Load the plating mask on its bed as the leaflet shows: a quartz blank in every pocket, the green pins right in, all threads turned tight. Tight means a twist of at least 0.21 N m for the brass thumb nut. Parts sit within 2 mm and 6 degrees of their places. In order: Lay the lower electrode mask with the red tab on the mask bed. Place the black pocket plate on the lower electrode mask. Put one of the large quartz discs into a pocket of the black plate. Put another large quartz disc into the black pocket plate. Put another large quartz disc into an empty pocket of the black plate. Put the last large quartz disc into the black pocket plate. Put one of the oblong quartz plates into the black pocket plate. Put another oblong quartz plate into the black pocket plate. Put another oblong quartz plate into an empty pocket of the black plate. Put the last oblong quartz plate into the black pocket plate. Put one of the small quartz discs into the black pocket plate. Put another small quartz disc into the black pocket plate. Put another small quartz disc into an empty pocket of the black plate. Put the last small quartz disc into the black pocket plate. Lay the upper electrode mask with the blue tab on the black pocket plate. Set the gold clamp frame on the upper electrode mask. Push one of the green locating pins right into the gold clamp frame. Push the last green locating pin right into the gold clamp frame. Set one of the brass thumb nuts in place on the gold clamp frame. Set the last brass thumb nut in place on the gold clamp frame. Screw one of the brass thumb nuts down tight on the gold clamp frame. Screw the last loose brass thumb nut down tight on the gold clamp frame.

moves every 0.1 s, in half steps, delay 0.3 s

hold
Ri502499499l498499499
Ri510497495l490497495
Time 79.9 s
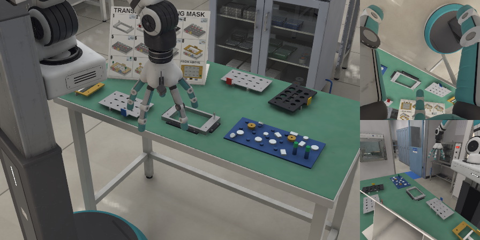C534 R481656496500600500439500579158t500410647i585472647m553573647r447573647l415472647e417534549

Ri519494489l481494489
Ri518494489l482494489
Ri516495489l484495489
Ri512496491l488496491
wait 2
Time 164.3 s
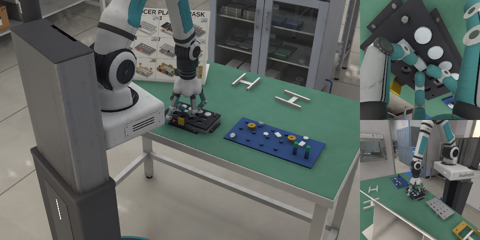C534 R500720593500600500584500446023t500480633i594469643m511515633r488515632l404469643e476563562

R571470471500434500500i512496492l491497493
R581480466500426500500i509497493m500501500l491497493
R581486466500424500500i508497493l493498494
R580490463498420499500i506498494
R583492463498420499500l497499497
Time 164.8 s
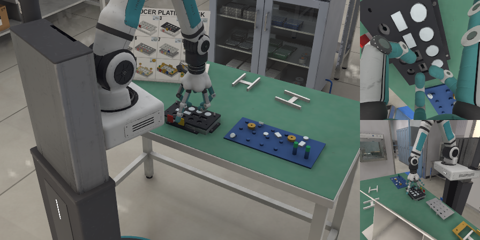C534 R512712588500600501598500481031t500477633i605466636m514519633r487518632l394466635e478560553

R585494464498418499500i502500498
R586496462500416497500
R586500462501416498500
R586502462500416500500
R589504462498416499500
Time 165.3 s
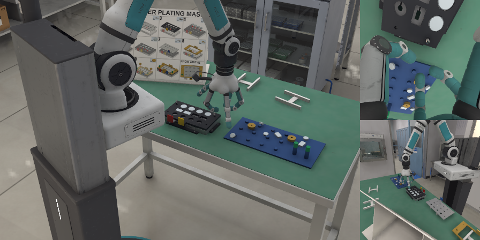C534 R535710579500600500584500554031t500477633i612464630m514519633r487519632l389464631e488563548

R589506462500414497500
R586508462500414497500
R587516461498414499500
R586524462498416499500
R567530473501434498500
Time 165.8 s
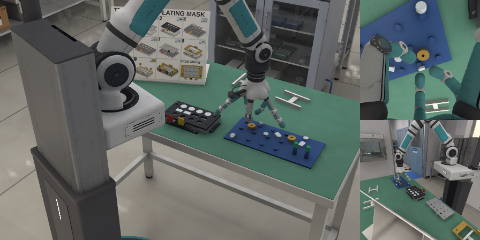C534 R560711569500600501520499598031t500477633i613464629m514519633r487519632l389464631e501571544

R541532482501458498500
R519520490498480499500
hold
hold
R497498500501500498500
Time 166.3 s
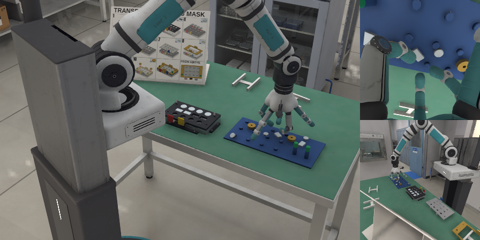C534 R577719561499600500462499593031t500477633i613464629m514519633r487519632l389464631e512581542

hold
hold
hold
hold
R497498500
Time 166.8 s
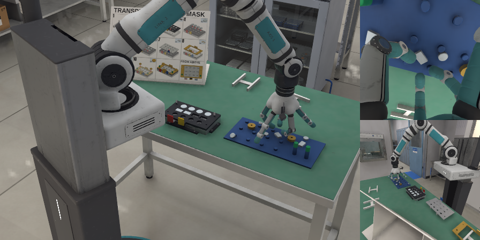C534 R578719561500600500461500592031t500477633i613464629m514519633r487519632l389464631e511581542

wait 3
R497510500
R497522500
R497526500
R496520499
R496510499
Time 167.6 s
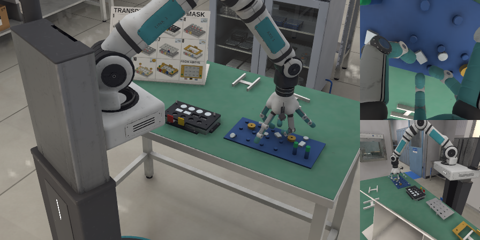C534 R577721562500600500461500592031t500477633i613464629m514519633r487519632l389464631e512582543

R498502499
hold
hold
Rt500502500m499498500r501499501
Rt500505500m497495500r503496501
